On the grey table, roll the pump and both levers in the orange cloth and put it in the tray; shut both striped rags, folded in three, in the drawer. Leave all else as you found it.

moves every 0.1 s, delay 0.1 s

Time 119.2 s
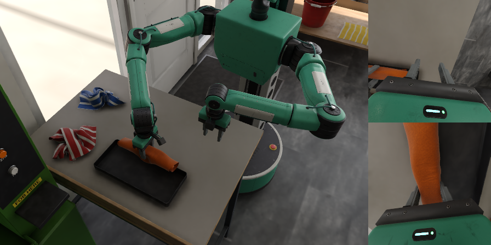C548 R464771450500600501452501412048e452697541 L529746454500600500587500451050e620698435

R491501485
R492503485
R492503486
R493502488
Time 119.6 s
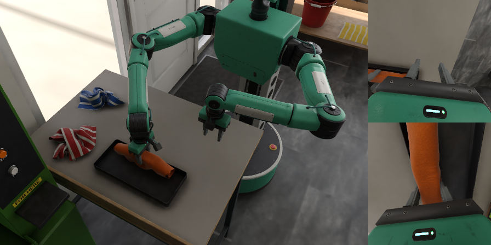C548 R460772443500600501452501412048e457700535 L529746454500600500587500451050e620698435

R494501491
R497500495
hold
hold
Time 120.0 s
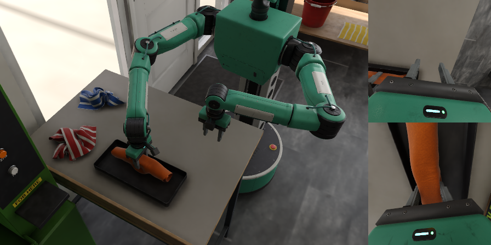C548 R459773440500600501452501412048e459702533 L529746454500600500587500451050e620698435

R497499497
R496501495
R497503494
R497504493
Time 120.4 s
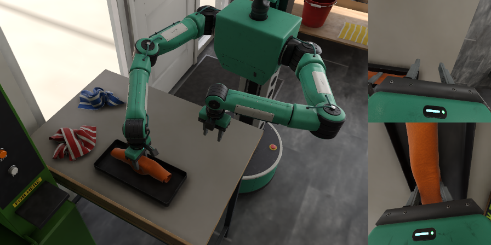C548 R458774439500600501452501412048e461703531 L529746454500600500587500451050e620698435

R496504493
R495503493
R495503493
R496503493
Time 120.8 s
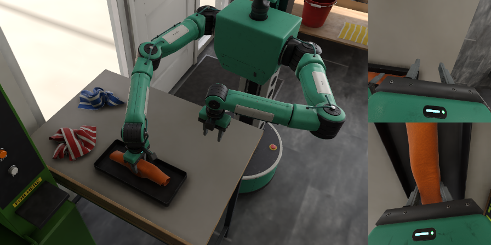C548 R457776437500600501452501412048e463705529 L529746454500600500587500451050e620698435

R496502493
R496502494
R496502495
R496503495
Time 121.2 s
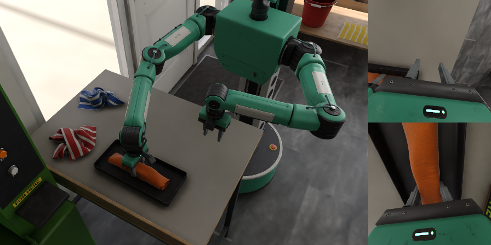C548 R455778434500600501452501412048e467708526 L529746454500600500587500451050e620698435

R497504495
R497504496
R497504497
R497502497
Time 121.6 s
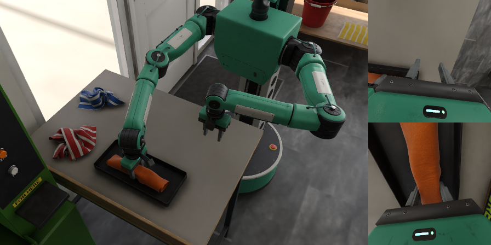C548 R454780432500600501452501412049e472711523 L529746455500600500587500451050e620698435

hold
hold
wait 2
R498500499
R498500499499501501510
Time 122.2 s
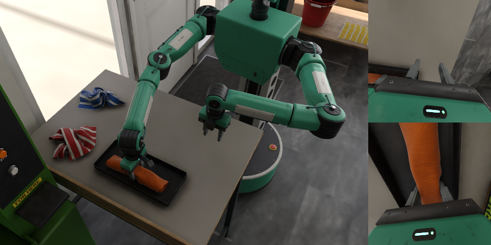C548 R454780432500600501452501412049e473712522 L529746455500600500587500451050e620698435

R498500499499501501507
R500499501
hold
R500497503499500500512
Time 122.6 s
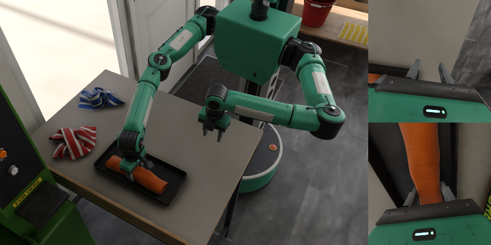C548 R454781431500600500452500412056e473712522 L529746454500600500587500451050e620698435

hold
R501499502
hold
hold
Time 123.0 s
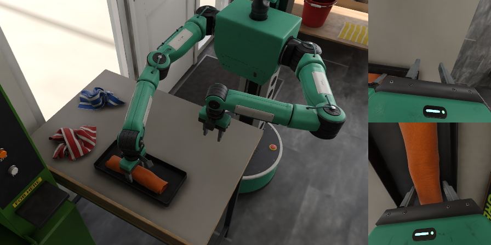C548 R453780431500600500452500412068e472712522 L529746454500600500587500451050e620698435

hold
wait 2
R500499504 L500499501
hold
R500498503
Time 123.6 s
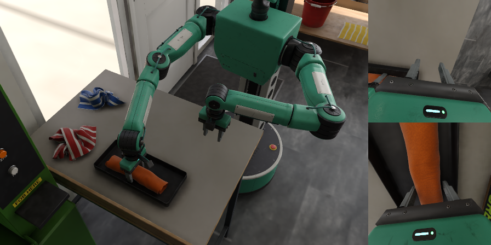C548 R453780431500600500452500412068e472711523 L529746454500600500587500451050e620698435

R501498502
hold
R501498502
R501494503
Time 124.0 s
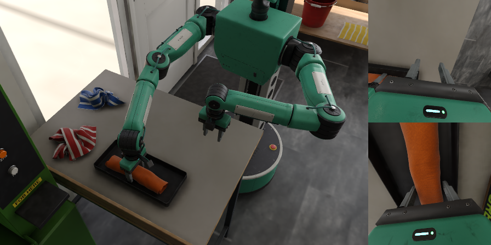C548 R454780431500600500452500412068e472711523 L529746454500600500587500451050e620698435

R501489503
R501484504
R501482504
R501480504
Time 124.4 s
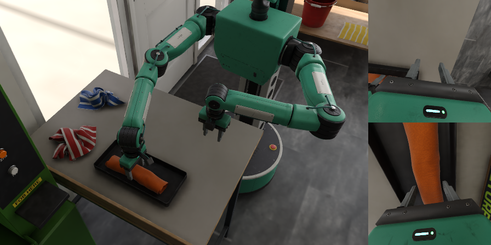C548 R454776432500600500452500412068e470709524 L529746454500600500587500451050e620698435

R502479504
R501478509500498500500
R500476515500497500500
R498474523500495500500e478478521
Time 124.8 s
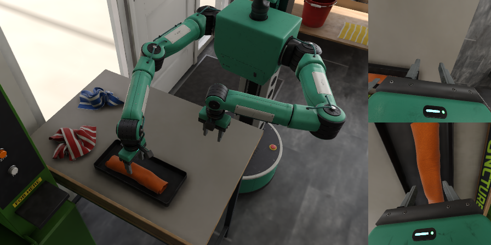C548 R454766435499600500454500411068e464701528 L529746454500600500587500451050e620698435

R496473529500494500500e475476525
R495474532500493500500
R495476531501492499500
R496480526501493499500
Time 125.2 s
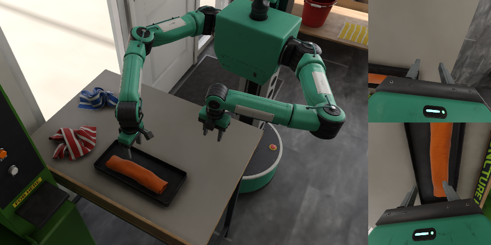C548 R452755447499600500463499407068e453691541 L529746454500600500587500451050e620698435

R497484520500495500500
R499491512500497500500
hold
hold
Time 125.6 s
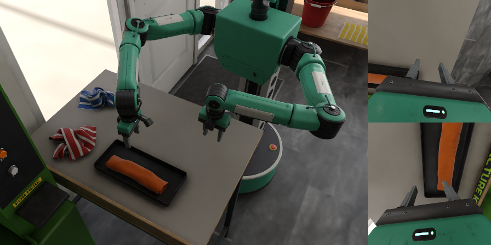C548 R451751452499600499468499405068e449688546 L529746454500600500587500451050e620698435

R501499501
R499499503
R491499509500498500500
R481500515500495500496
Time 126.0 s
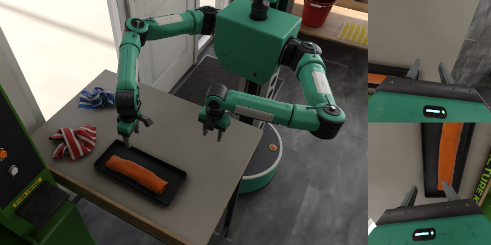C548 R450751453500600500468500405068e449688547 L529746454500600500587500451050e620698435

R472501522500492500500
R465502527500491500500
R462503529500490500496
R461503530501489500500
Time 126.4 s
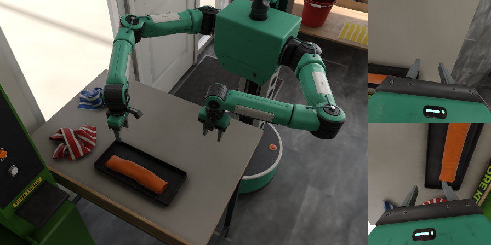C548 R435752464499600500482499402060e441689558 L529746454500600500587500451050e620698435

R460503531501489500496e488504521
R460503530500490499500e489504520
R463503528500490500500
R466504525500491500500
